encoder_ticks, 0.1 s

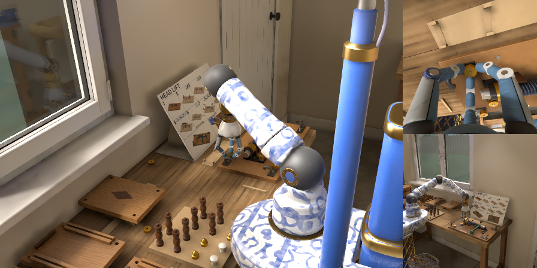R joints 17 58 -45 86 46 56 59, 433 -379 43, 0 1 -100, -71 -71 0, 25, tips 0 -20 146, 18 10 146, -17 11 146. Torso joints 519. Base. Camera -152 901 893, 43 -77 -47, -89 -46 -5
2247,2707,1538,3025,2575,2687,2721,25,0,-20,146,18,10,146,-17,11,146,519,0,0,2048

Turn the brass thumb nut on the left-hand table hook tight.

2278,2680,1594,3029,2522,2660,2419,25,0,-20,145,18,10,146,-17,11,146,518,0,0,2048
